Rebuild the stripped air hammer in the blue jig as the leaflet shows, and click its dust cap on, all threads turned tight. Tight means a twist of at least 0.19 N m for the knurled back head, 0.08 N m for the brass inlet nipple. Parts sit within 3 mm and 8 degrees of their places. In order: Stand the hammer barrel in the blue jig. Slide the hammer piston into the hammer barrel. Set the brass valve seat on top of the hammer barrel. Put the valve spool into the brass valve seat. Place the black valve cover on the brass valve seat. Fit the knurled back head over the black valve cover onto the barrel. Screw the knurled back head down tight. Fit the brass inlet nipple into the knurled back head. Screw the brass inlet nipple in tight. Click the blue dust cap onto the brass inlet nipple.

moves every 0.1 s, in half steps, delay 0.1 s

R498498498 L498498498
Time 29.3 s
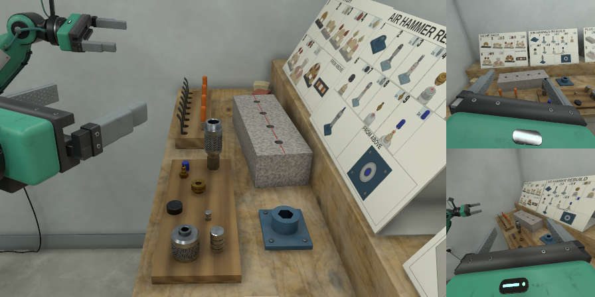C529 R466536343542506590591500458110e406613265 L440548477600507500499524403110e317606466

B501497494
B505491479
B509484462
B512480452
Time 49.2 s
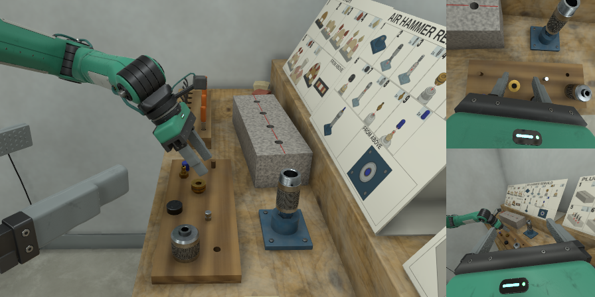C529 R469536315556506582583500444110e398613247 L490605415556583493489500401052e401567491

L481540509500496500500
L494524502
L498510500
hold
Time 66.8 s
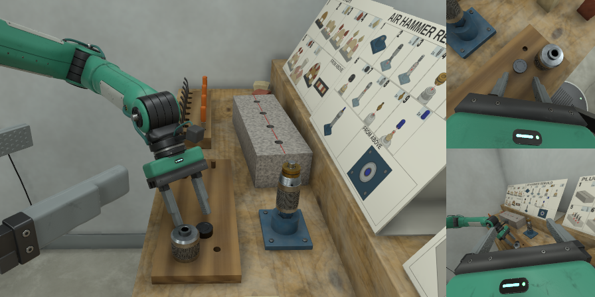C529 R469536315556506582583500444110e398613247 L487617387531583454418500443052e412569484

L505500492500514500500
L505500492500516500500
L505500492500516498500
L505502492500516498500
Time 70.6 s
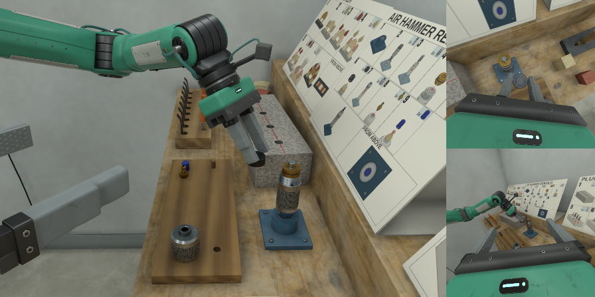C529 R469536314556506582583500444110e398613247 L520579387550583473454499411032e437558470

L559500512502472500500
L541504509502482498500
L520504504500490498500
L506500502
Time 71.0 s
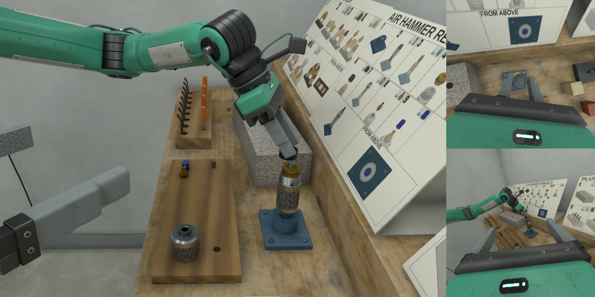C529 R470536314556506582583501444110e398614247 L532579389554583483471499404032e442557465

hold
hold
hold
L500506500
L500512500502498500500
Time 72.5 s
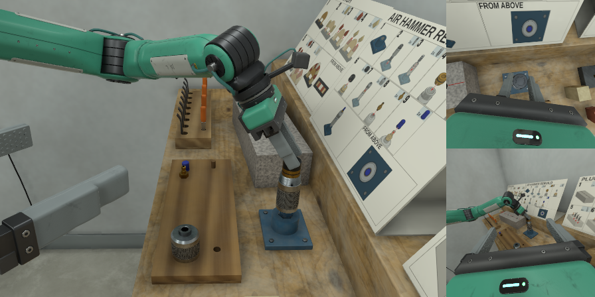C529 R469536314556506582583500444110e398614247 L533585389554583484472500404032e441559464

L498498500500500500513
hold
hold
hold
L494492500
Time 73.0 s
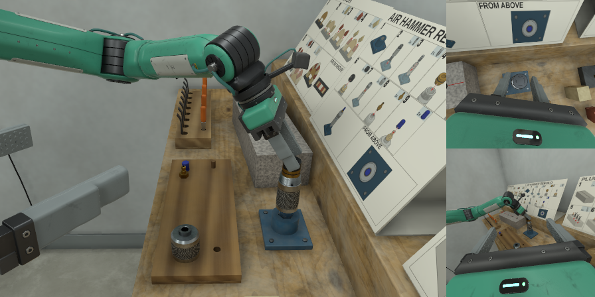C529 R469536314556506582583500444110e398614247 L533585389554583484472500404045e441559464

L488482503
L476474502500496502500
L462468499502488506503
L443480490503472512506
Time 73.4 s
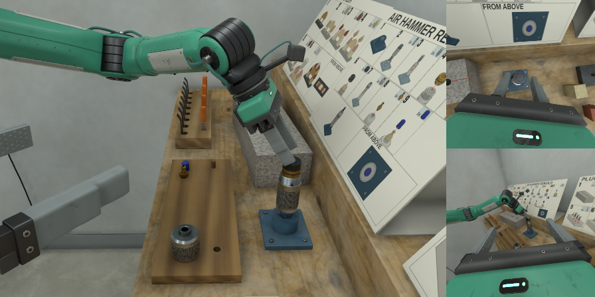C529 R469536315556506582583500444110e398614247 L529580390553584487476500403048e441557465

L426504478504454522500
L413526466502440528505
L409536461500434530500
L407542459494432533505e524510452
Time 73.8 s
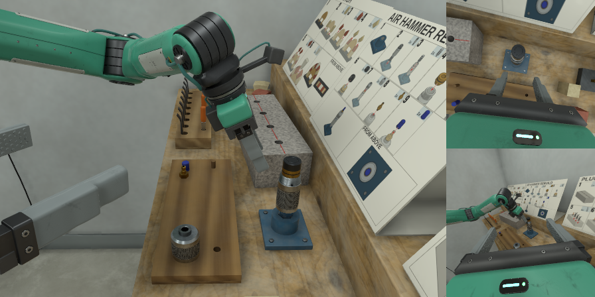C529 R469536314556506582583501444110e398614247 L512584384539592505516499401056e445560457

L404542457490430531500e524486468
L406540457488430529507e520478478
L408542455486432527500e515482487
L421546460482436525500e508484497
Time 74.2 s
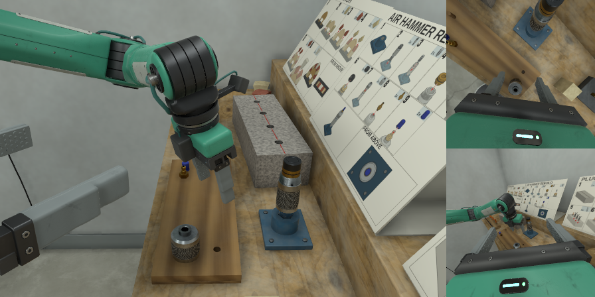C529 R469536314556506582583500444110e398613247 L493593374514598510561499421068e449557453

L437552467482442521500e498500504
L458548479483452515500e490520503
L477540488489468511500
L490524497492484505500
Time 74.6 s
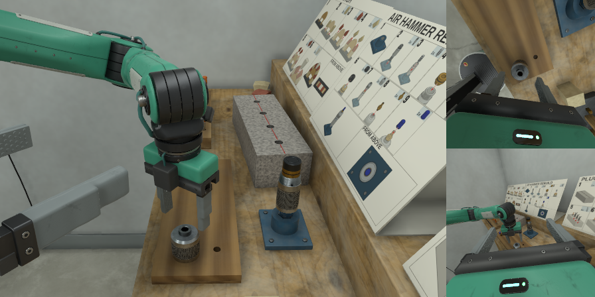C529 R469536314556506582583500444110e398613247 L484603369500600502585501447068e448559453

L496510498
hold
hold
hold
L498510502
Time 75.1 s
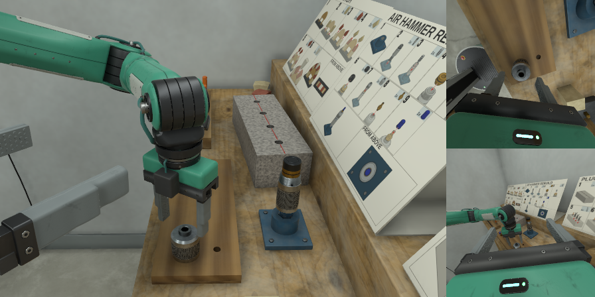C529 R469536314556506582583500444110e398613247 L483604369500600500586500448068e447561454

L500526502
L500542504
L500548504
L500544502
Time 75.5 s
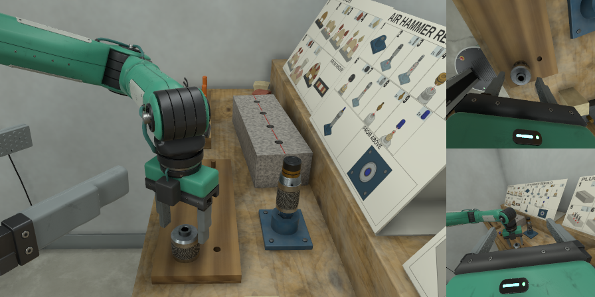C529 R469536314556506582583501444110e398613247 L484611369500600500586500448068e445564454

L500532500
L498516500
hold
hold
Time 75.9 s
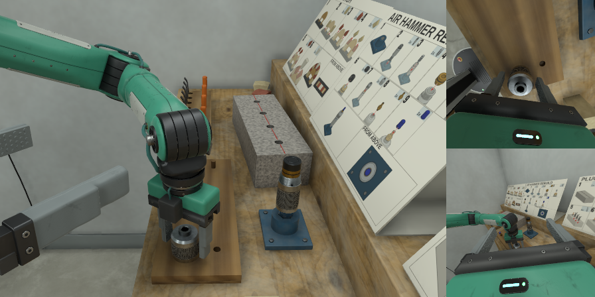C529 R469536314556506582583501444110e398613247 L484617370500600500586500448068e444566454

hold
L498498500500500500460
L498498500500500500460
L498498500500500500460
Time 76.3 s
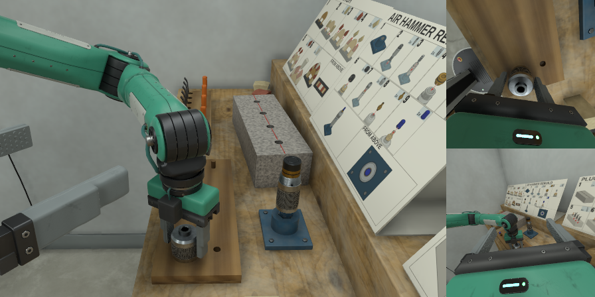C529 R469536314556506582583500444110e398613247 L484617370500600500586500448049e444566454

L498498500500500500490
L498490500500500500490
L498476500500500500490
L504452502500496500500
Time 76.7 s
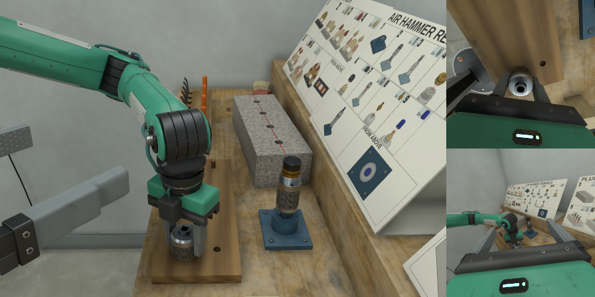C529 R470536314556506582583501444110e398613247 L484615370500600500586500448049e445565454

L512428505500490500500
L529414512500478500500
L548414520500464500500
L564418529500452500500
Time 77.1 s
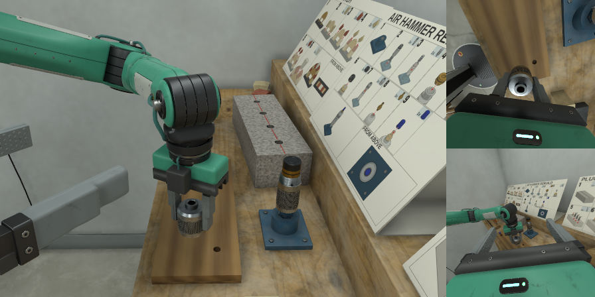C529 R469536314556506582583500444110e398613247 L490599372499600500593501463049e448558454

L573422533500446500500e524444494
L577424532500442500500e526432494
L579422534500442498500e523438490
L579432534500444498500
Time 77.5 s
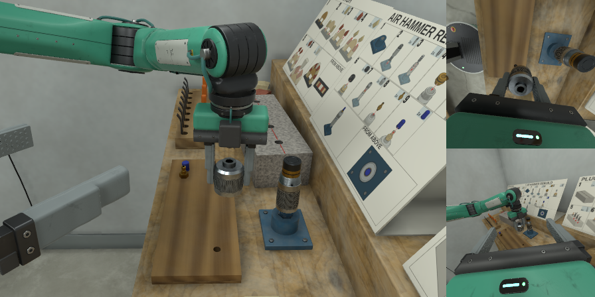C529 R470536314556506582583501444110e398613247 L505586378499600500600501498049e451549453

L579448536502446498500
L579468536502450498500
L579484534500456498500
L564498529500466500500
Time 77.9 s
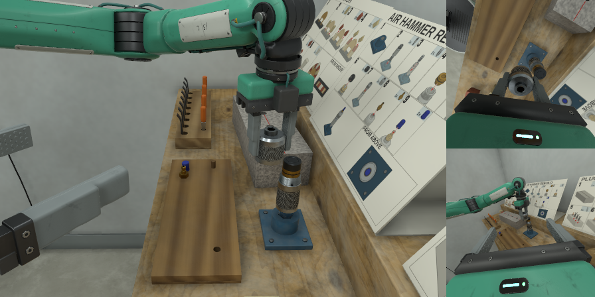C529 R470536314556506582583500444110e398613247 L522577386499600500593501536049e455541449

L546504521500478498500
L525504512502488498500
L508500505
L500496500500498500500
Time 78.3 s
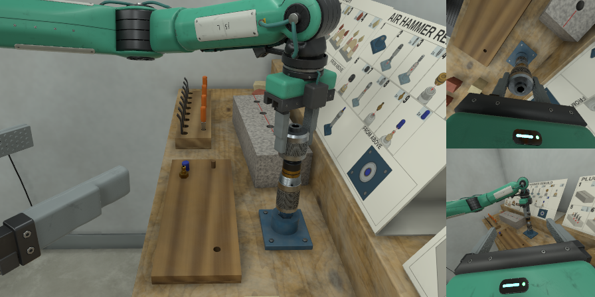C529 R470536314556506582583500444110e398613247 L532578390499600500587500550049e458539444

hold
L496498500
L496502502
L498508502
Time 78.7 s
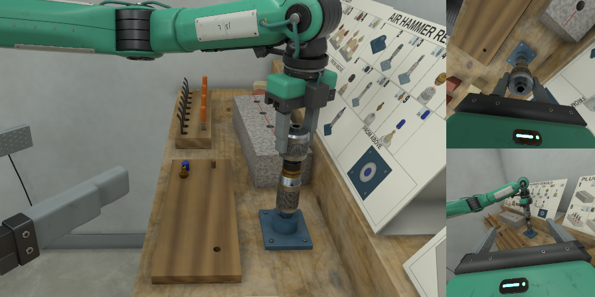C529 R469536314556506582583501444110e398613247 L532578390499600500587501550049e458540444

L498518502
L498526500
L498530500
L498530500
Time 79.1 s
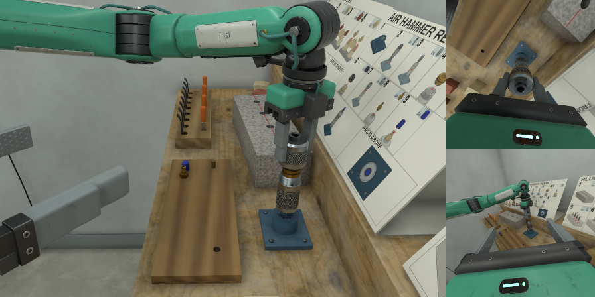C529 R470536314556506582583501444110e398613247 L532584390499600500587501550049e457542444

L498528500
L498524500
L498514500
hold
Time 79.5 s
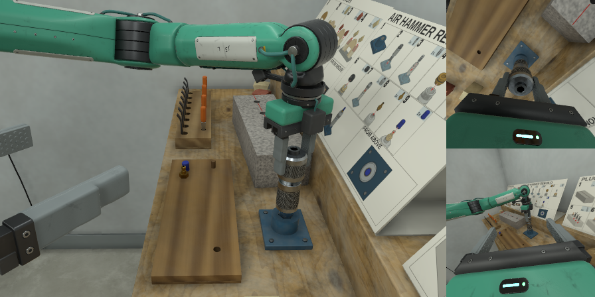C529 R469536314556506582583500444110e398613247 L532590390499600500587501550049e457545444

hold
L498498500500530500500
L498498500500562500500
L498498500500590500500
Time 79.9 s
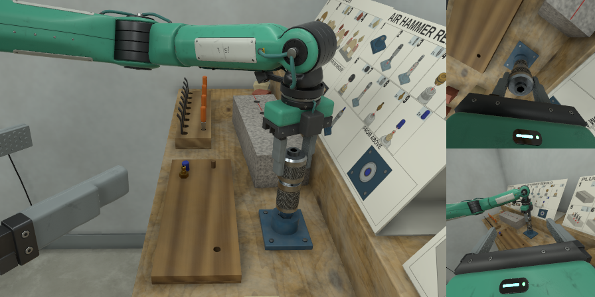C529 R469536314556506582583500444110e398613247 L532590390499600500595501530049e457544444

L498498500500608500500
L498498500500616500500
L498498500498618498500
L498498500498618498500
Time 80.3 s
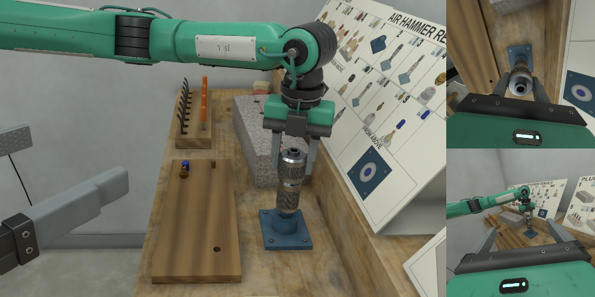C529 R469536314556506582583501444110e398613247 L532590390499600500587501451049e457542445

L498496500498618498500
L498496500500618500500
L498496500500618500500
L498496498498618498500
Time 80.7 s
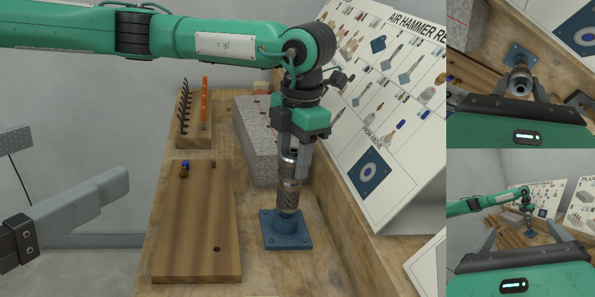C529 R470536314556506582583501444110e398614247 L532590390499600501518501402049e457539446

L498496500498618498500
L498496500498618500500
L498496500498618500500
L498496498500618500500
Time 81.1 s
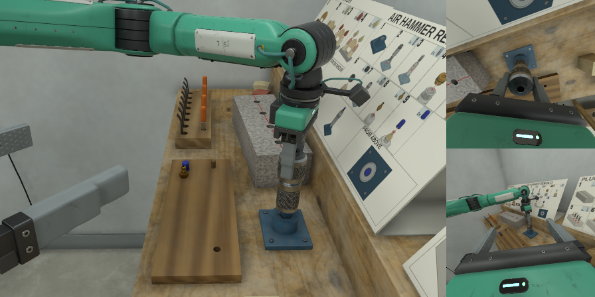C529 R469536314556506582583500444110e398613247 L532590390500600500437500422049e457538446

L498496498500618500500
L498496500498618500500
L498496500498618500500
L498496500498618500500
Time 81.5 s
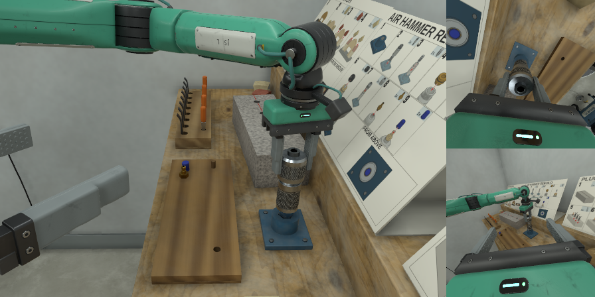C529 R469536314556506582583500444110e398613247 L532590390500600500400500498049e457536447

L498496500500618500500
L498496500500618500500
L498496500500618500500
L498496500500618500500
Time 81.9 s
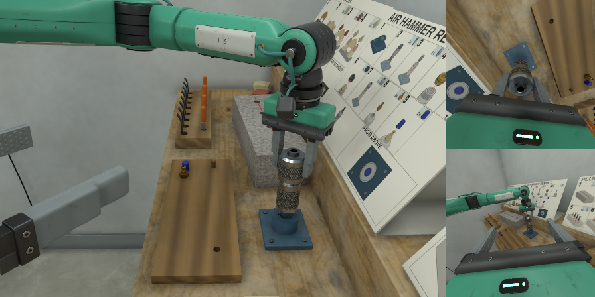C529 R469536314556506582583500444110e398613247 L532590390500600500434500575049e457535447

L498496500500618500500
L498496500500618500500
L498496500500614500500
L498496500500594500500
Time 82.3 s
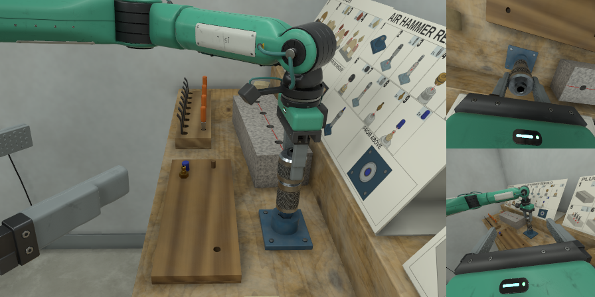C529 R469536314556506582583500444110e398613247 L532590390500600500514500599049e457534447

L498496500500570500500
L498496500500540500500
hold
hold
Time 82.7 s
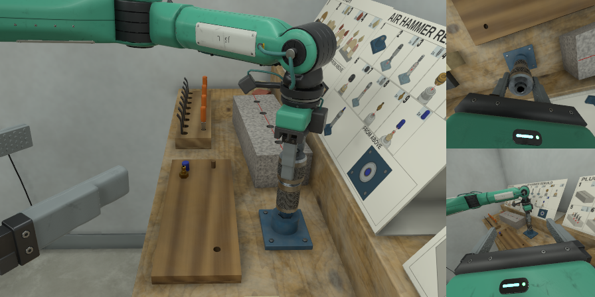C529 R469536314556506582583500444110e398613247 L532590390499600500545500589049e457533447

hold
L498498500500500500510
hold
hold
hold
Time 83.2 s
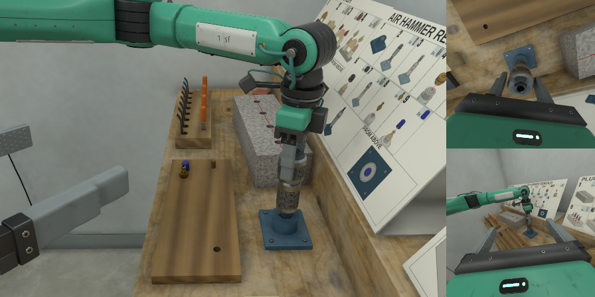C529 R469536314556506582583500444110e398613247 L532590390499600500545500589059e458533447

L496498500500486500500
L496498500500458500500
L498498500500430500500
L498498500500406500500
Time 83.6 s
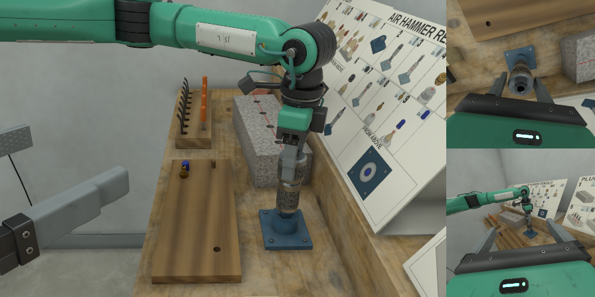C529 R469536314556506582583500444110e398613247 L532590390499600500526500596059e458534447

L498498500500394500500
L496498500502388500500
L496498500502388500500
L498498500500388500500
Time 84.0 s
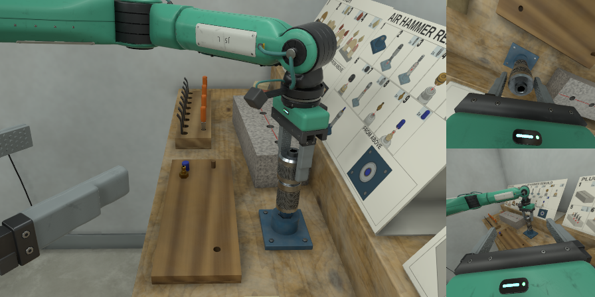C529 R469536314556506582583500444110e398613247 L532590390499600500451499587059e458534446

L498498500500388500500
L496500500500388500500
L496500500500388498500
L498498502500388498500
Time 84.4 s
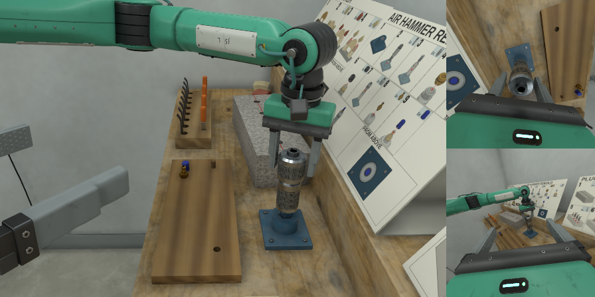C529 R469536314556506582583500444110e398613247 L532590390499600500403499523059e457536447

L498496500500388500500
L498498500500388500500
L498498500500390500500
L498498500500390500500
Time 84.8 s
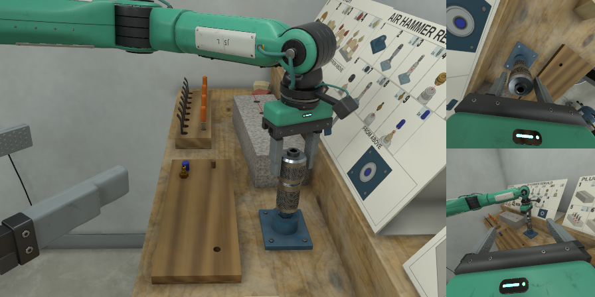C529 R469536314556506582583500444110e398613247 L532590390500600500417500444059e457537446

L496498500500388500500
L496498500500388500500
L498498500502388500500e499514492
L498498500502388500500
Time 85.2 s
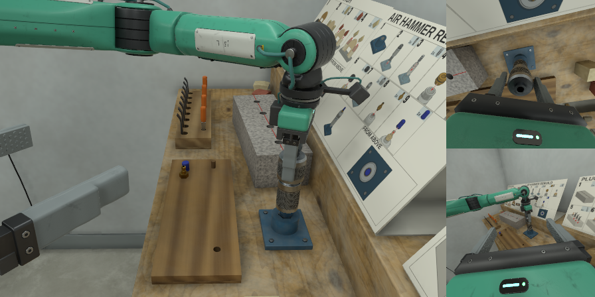C529 R469536314556506582583500444110e398613247 L532590390500600500484500401059e457539446

L498498500500388500500
L498498500500388500500
L496500500500388500500
L496500500500388500500
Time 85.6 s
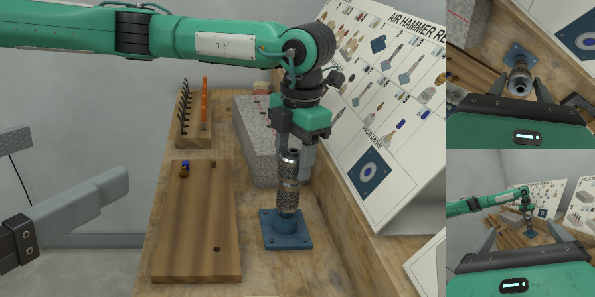C529 R469536314556506582583500444110e398613247 L532590390500600500562500421059e457541446

L498498500500388500500
L498496500500390500500
L498498500502390500500
L498498500502388500500
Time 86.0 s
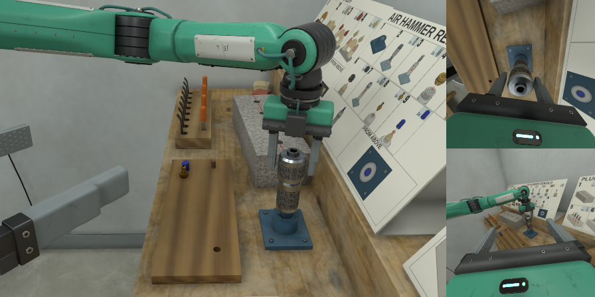C529 R469536314556506582583501444110e398613247 L532590390500600500600500491059e457543445

L496500498500398500500
L496500500500418500500
L498498500500448500460
L498496500500476500460
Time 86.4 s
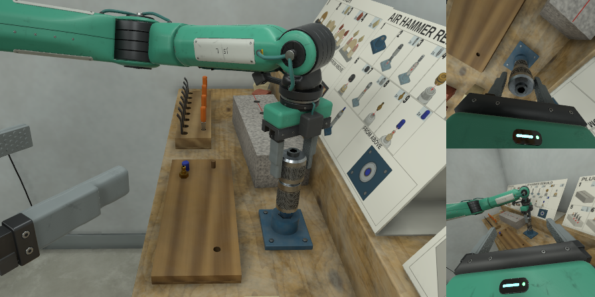C529 R469536314556506582583500444110e398613247 L532590390500600500583500556059e457545444

L498498500500494500460
L496498500500500500490
L496498500500516500490
L496498500500542500490
